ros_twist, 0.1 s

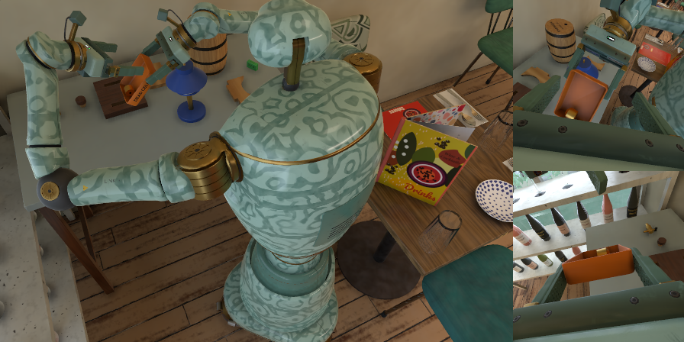R 496 155 1113, 22 84 -49, 97 -25 2, 90. L 474 211 1186, 8 -85 -52, -100 -8 -1, 110. Base. Camera -376 486 1850, 45 -38 -81, -63 -78 2

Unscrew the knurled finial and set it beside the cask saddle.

right_twist: {linear: {x: 0.000, y: 0.000, z: 0.000}, angular: {x: 0.00, y: 0.00, z: 0.00}}
right_gripper: {position: 0.080}
left_twist: {linear: {x: 0.000, y: 0.000, z: 0.000}, angular: {x: 0.00, y: 0.00, z: 0.00}}
left_gripper: {position: 0.110}
cmd_vel: {linear: {x: 0.023, y: -0.011}, angular: {z: 0.01}}
